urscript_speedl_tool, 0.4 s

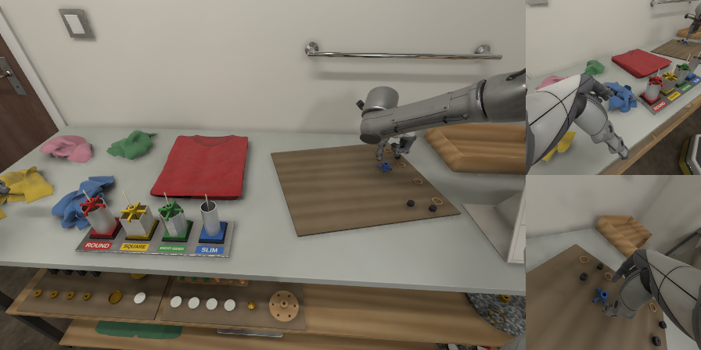R 415 466 659, 4 100 8, 97 -6 23, 30, tips 13 19 134, 17 83 136, 7 47 80, -11 44 71. L -623 390 353, 48 87 -15, -30 0 -96, 104, tips 9 10 133, 25 -112 135, 7 -113 135, -11 -113 131. Base. Head -15 40. Camera 537, 0 64 77, 100 0 0

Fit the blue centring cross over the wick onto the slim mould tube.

speedl(in_tool([-0.002, 0.012, 0.004, 0.00, 0.00, 0.02]), a=5) # right
rq_move(182) # right
set_thumb([0.000, 0.000, 0.000]) # right
set_index([0.000, 0.000, 0.000]) # right
set_middle([0.000, 0.000, 0.000]) # right
set_ring([0.000, 0.000, 0.000]) # right
speedl(in_tool([0.000, 0.000, 0.000, 0.00, 0.00, 0.00]), a=5) # left
rq_move(0) # left
set_thumb([0.000, 0.000, 0.000]) # left
set_index([0.000, 0.000, 0.000]) # left
set_middle([0.000, 0.000, 0.000]) # left
set_ring([0.000, 0.000, 0.000]) # left
set_base([0.000, 0.000, 0.000])
set_head([0.00, 0.00])
